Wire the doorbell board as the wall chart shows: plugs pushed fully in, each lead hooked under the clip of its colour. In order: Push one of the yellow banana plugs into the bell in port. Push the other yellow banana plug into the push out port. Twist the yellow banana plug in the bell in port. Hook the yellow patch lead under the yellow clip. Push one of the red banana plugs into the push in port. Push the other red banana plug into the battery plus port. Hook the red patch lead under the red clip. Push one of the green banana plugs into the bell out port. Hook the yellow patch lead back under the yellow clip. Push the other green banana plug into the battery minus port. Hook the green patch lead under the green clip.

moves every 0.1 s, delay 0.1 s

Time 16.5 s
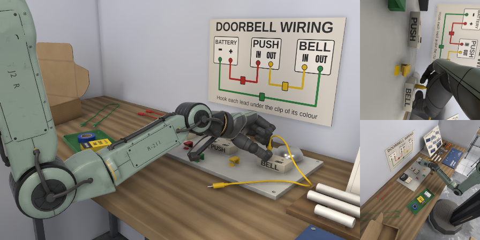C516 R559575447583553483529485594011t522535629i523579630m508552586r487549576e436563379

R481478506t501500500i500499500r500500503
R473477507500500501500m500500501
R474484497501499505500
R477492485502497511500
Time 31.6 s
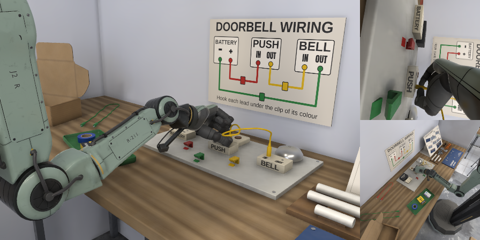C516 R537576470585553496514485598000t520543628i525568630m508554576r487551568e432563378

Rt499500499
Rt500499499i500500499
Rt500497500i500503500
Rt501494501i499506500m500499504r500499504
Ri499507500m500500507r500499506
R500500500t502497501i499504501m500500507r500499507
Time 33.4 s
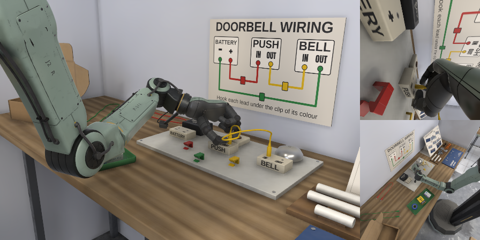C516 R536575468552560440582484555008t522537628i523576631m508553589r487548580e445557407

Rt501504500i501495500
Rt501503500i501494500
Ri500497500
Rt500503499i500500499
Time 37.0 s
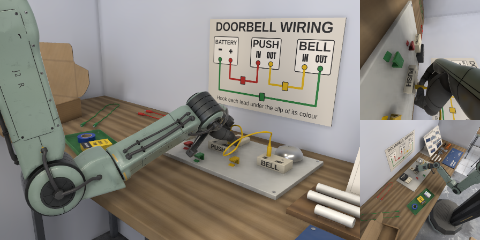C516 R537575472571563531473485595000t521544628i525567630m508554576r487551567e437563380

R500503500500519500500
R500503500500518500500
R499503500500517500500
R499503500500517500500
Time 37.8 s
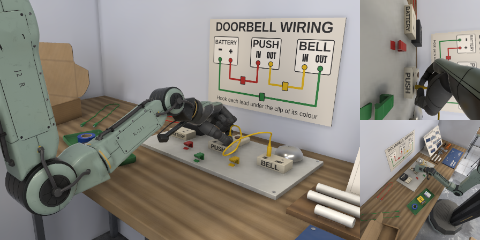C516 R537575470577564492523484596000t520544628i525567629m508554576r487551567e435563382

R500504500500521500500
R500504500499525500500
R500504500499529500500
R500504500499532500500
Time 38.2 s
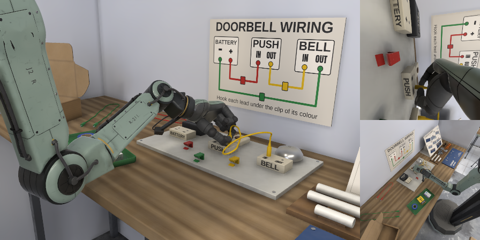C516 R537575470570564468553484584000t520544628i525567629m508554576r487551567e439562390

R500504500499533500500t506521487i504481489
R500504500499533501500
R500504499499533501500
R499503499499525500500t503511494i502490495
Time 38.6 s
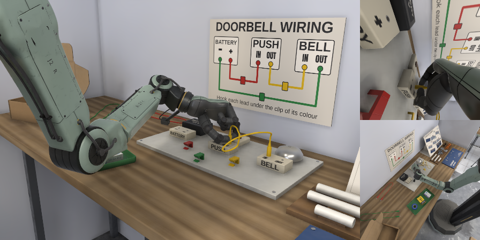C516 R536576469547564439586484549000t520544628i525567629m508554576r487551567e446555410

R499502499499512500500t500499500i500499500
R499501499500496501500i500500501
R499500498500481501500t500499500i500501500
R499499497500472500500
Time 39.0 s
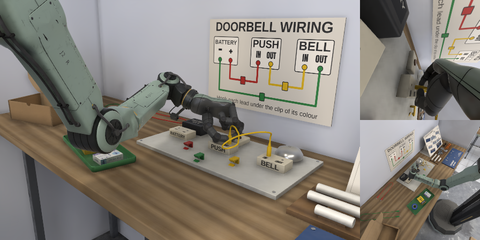C516 R535575469537564433592485536000t519542629i525568630m508554576r487551567e448553414

R499500498500468499500t501499499i500501499
R500500498500466499500t500495500i499504500m500500501r500500501
R500500498500466500500t502494500i499506500m500499506r500498506
R499499499500469500500i499507501m500500507
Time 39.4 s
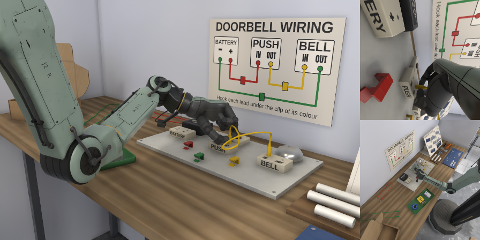C516 R536576469561564453569485571003t520540628i524571629m508554576r487551567e442560398

R499499500501474499500t502499500i500503501m500500507r500499506
R500500500501477499500m500500507r500499507
R501500499501479500500i500499500m500499506r500499506
R501499499501481500500m500499505
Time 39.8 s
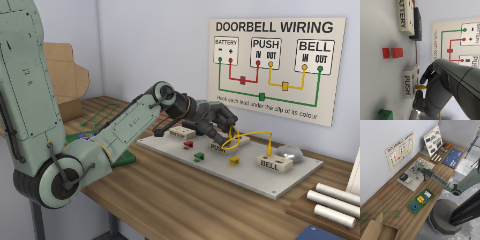C516 R537576470576564485531485594009t522537628i524576631m508553586r487549577e435563382

R501499499501482500500m500500504r500500502
R501500500501482500500
R501500500500483500500m500501503
R501500500500483500500
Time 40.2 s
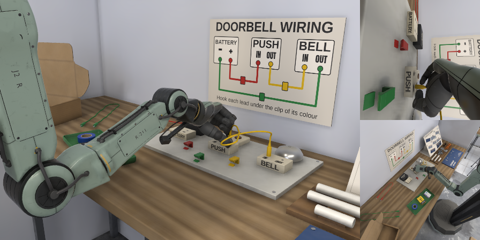C516 R537575470577564506505485599008t522537628i524576630m508552590r487548580e434563379

R501500500500482500500m499501502
R502500500500482501500
R502500501500480501500
R502501501500477501500m500501500
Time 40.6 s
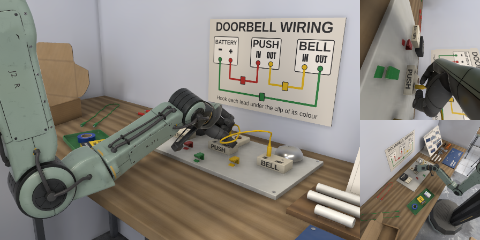C516 R536575471574563524482485597008t522537628i524576630m508552591r487548580e436563380

R502500501500476500500
R501500501500482500500t500503500i500496500m500500499
R501500501500492501500t500504500i500495500
hold
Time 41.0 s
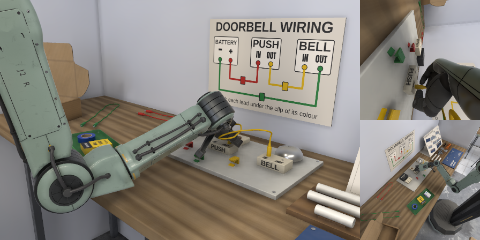C516 R536575472563563546452485586008t522537628i524575630m508553590r487548580e444562382

Ri501495500
Rt500502500i501495500
Ri501495500
Rt500503500i500501499
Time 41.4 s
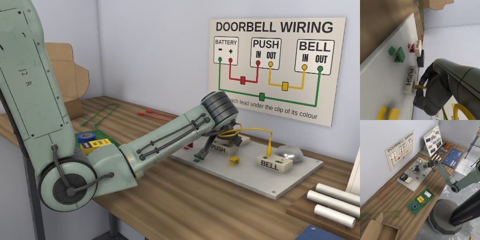C516 R536575472561564547451484586000t522542628i525569631m508552589r487548580e445562383

Rt500500499i500498499
R501500500t501509495i502489494m500500498r500500498
Rt502517491i503481490m501500496r500500496
Rt503521489i504479487
Rm500500496r500500496
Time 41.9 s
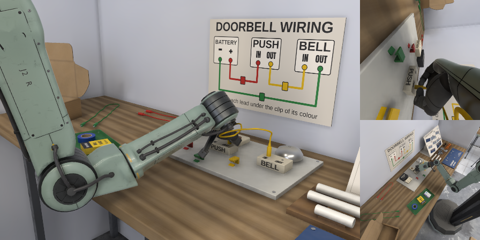C516 R536575472561564547451485586000t522543628i526567630m508552586r487548577e445562383

R500502500500508500500t503521488i503480487m500500496r500500497
R500503501500519500500i504479487m500500496r500500497
R500504501500523500500m500500496r500501497
R500503501500522500500t504521488m500500496r500501497
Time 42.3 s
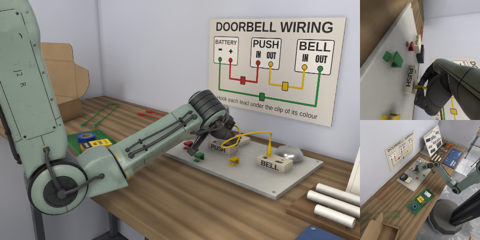C516 R536575472569564535467485593000t521543628i525567630m508552582r487548573e441562381

R500503500500520500500
R500504500500518500500m500501497r500501497
R500504500500518500500
R500504500500518500500
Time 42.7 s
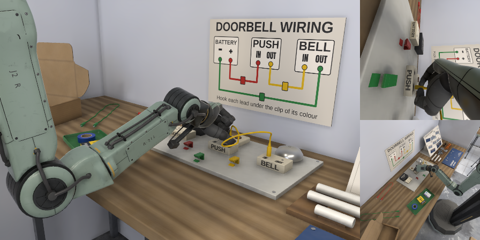C516 R537575471576564513496485599000t521543628i525567630m508553578r487550569e435563380

R500504500500517500500m500501498r499502499
R501504500500517500500
R501504500500518500500
R500504500500519500500
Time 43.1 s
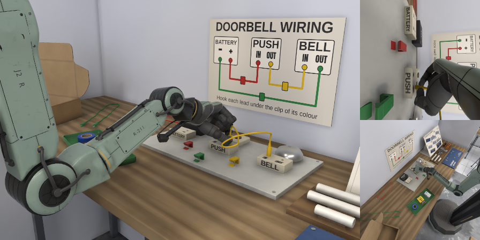C516 R537575470576564490526484595000t521543628i525567630m508554575r486552568e435563382

R501504500500520500500
R501504500499522500500
R501505499499527500500
R501505499499531500500
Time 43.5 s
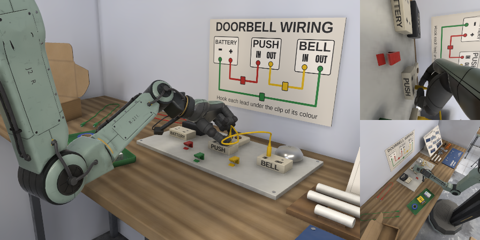C516 R536575470571564469551484584000t520543628i525567630m508554575r486552568e438562388

R501505499499533500500
R501505499500534500500
R501504499500533501500
R500504499499530501500
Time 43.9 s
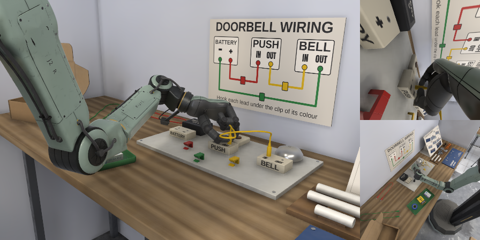C516 R536576469548564440585483550000t520543628i525567630m508554575r486552568e445557407

R499504498499520500500
R499504498
hold
hold
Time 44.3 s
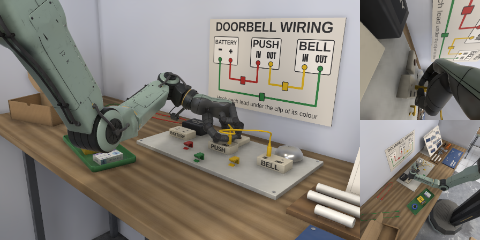C516 R535575468533564430594483529000t520543628i525567630m508554575r486552568e451550420

R499507498
R499509498
R499505498
R499501498t505517491i503484491
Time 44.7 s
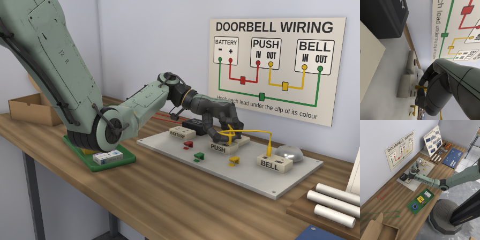C516 R535576468533564430594483529000t520543628i525567630m508554575r486552568e451550420

R499500498t501506497i501494497
R499500498t499500500i499500500
Rt499499500i499501500
hold
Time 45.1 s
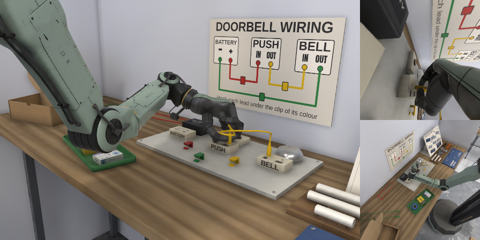C516 R535575469533564430594484529000t520542629i525568630m508554575r486552568e451550420

Rt500499499i500501500
Rt500497499i500503500
Rt501492500i499508500m500499504r500498503
Rt502493500i499510500m500498508r501497507
Rt502496501m500499510r501497508
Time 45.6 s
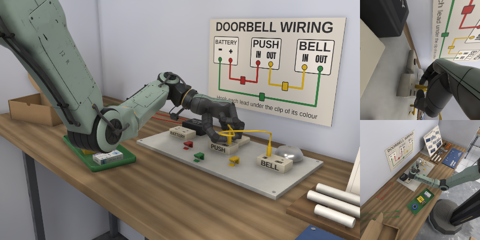C516 R535575468532563430594484529010t520535628i524576630m508553579r486550571e451550420

R500499501i500502500m500499509r501498508
R499492504m500500507
R497484509t501500500i500499501m500500506r500500503
R494478519m500501503
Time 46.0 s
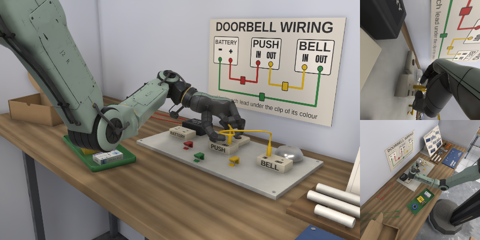C516 R534572470532563430594484529011t522535629i524578630m508552589r487548579e451549421

R494474525500500501500t501499500i500501501m500500501r500500501
R502467518501499502500m500500499
R514462505504497504500t500499500
R527468496509492510500
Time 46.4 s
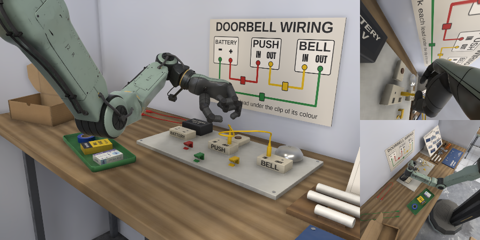C516 R535558477532566432594486531013t522534629i524579631m508552590r487548579e454544429

R535478493514487516500
R536487493516485517500
R533493494516485516500
R529496493515485516500
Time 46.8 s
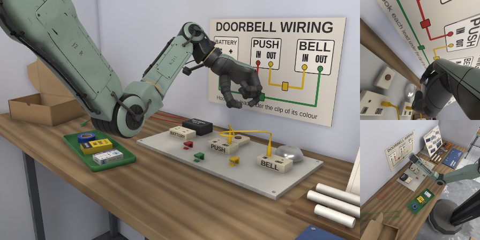C516 R548552476526584452589499546013t522534629i524579631m508552589r487548579e463543425

R527498491515486516500
R525500488515487516500
R523502484515487515500
R520503481515486516500
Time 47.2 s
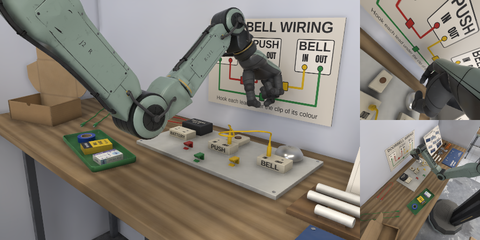C516 R561552472510597478574507567013t522534629i524579631m508552589r487548579e479540415

R515505478515486516500
R511506475516487516500
R507508472516487517500
R504510469516486518500
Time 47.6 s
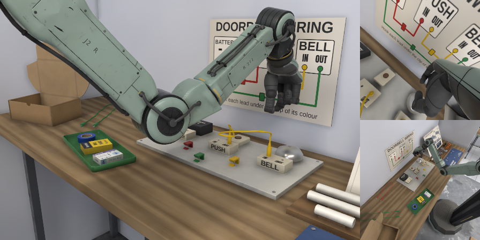C516 R565554464492600498558506581013t522534629i524579631m508552589r487548579e488539406

R501515468516485518500
R498521468516485518500
R496528473514488515500
R494533480510492511500
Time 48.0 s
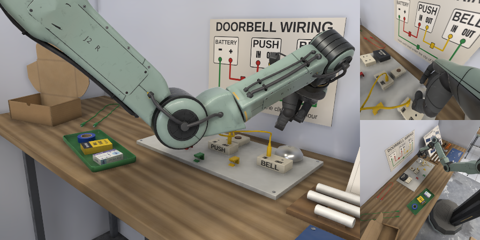C516 R564561451466593516538498593013t522534629i524579631m508552589r487548579e496536393

R492533488505496507500
R493528495t500501500i500499500
R490521501t500502499i500498499
R486514505t500501500i500499500
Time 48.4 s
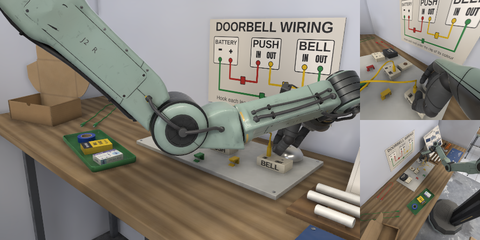C516 R560574447457588520533495594012t522534629i524578631m508552589r487548579e496537388

R488508504t500503500i500496500
R495503502t500504500i500495500
Ri500495500
Rt500503500i501495500
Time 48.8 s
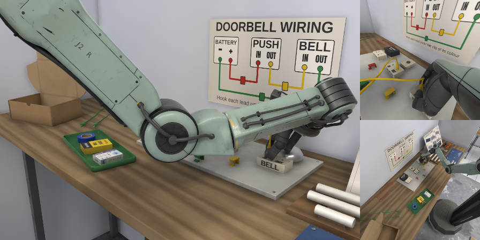C516 R556577448457588520533495594007t522537629i524574631m508552589r487548579e492540388

Ri501495500
Rt500502500i501495500
Rt500502500i500499500
Rt500504500
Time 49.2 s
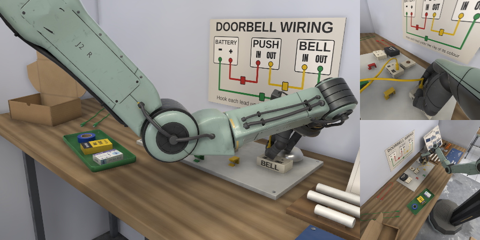C516 R557577448457588520533495594002t523540629i525569631m508552589r487548579e492540388

Rt500504500
Rt500505497i501493496m500500499r500500499
Rt501512493i503484492m500500496r500500497
Rt503519488i505478486r500500496
